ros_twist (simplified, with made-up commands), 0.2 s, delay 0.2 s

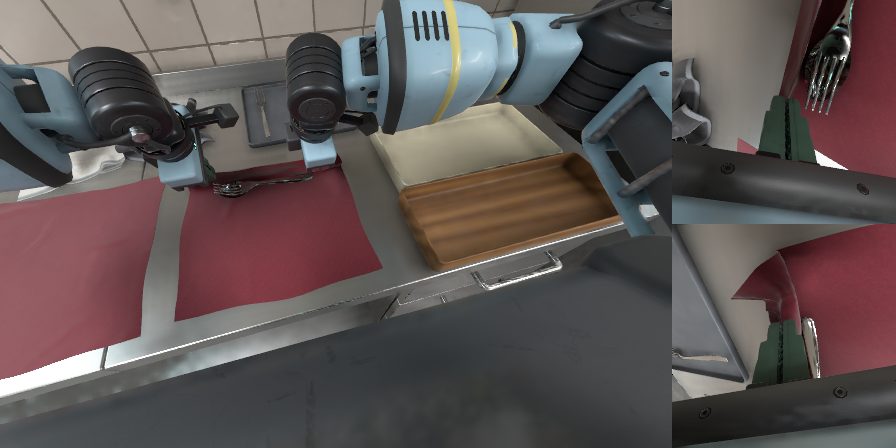R 567 -63 48, 41 1 -91, -91 -1 -41, 2. L 571 136 53, 41 0 -91, -91 -1 -41, 2. Base. Head -14 57. Camera 191 -17 389, 52 -13 -84, -25 -97 0

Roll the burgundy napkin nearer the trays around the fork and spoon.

right_twist: {linear: {x: -0.040, y: -0.003, z: -0.011}, angular: {x: 0.00, y: -0.33, z: 0.01}}
right_gripper: {position: 0.002}
left_twist: {linear: {x: -0.045, y: 0.001, z: -0.006}, angular: {x: 0.02, y: -0.37, z: -0.02}}
left_gripper: {position: 0.002}
cmd_vel: {linear: {x: 0.000, y: 0.000}, angular: {z: 0.00}}
head: {pan: 0.00, tilt: 0.00}
